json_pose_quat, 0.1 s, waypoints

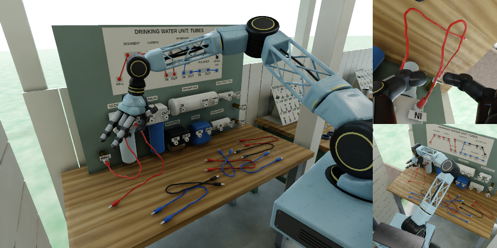R 751 301 262, 14 13 -98, -33 94 8, 26, tips 0 -26 158, 30 125 157, 0 24 160, -30 125 157. Base. Camera 8 627 636, 71 -58 -39, -64 -76 -3
{"arm": {"position": [0.751, 0.301, 0.262], "rotation": [0.080, -0.165, 0.982, 0.055], "gripper": 0.026, "thumb": [0.000, -0.026, 0.158], "index": [0.030, 0.125, 0.157], "middle": [0.000, 0.024, 0.160], "ring": [-0.030, 0.125, 0.157]}, "base": [0.000, 0.000, 0.000]}

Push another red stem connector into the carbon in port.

{"arm": {"position": [0.731, 0.331, 0.249], "rotation": [0.061, -0.242, 0.967, 0.045], "index": [0.030, 0.126, 0.156]}}
